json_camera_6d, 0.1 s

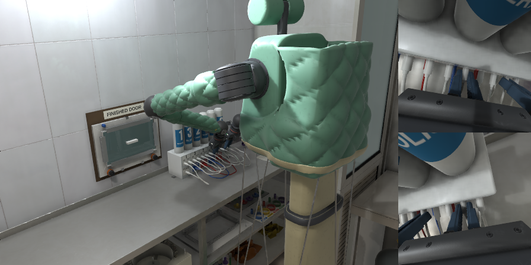R 182 94 2172, -36 81 46, 71 -8 70, 12. L 104 123 2099, -13 73 67, 70 -41 58, 12. Base. Camera 880, -4 -95 -31
{"right": {"position": [0.182, 0.094, 2.172], "rotation": [-0.600, -0.579, 0.552, 0.715, -0.078, 0.695], "gripper": 0.012}, "left": {"position": [0.104, 0.123, 2.099], "rotation": [-0.698, -0.548, 0.460, 0.704, -0.411, 0.579], "gripper": 0.012}, "base": [0.000, 0.000, 0.000]}

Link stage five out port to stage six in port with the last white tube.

{"right": {"position": [0.181, 0.092, 2.172], "rotation": [-0.600, -0.578, 0.553, 0.715, -0.076, 0.695], "gripper": 0.024}, "left": {"position": [0.106, 0.124, 2.096], "rotation": [-0.700, -0.541, 0.466, 0.703, -0.409, 0.582], "gripper": 0.023}, "base": [0.000, 0.000, 0.000]}
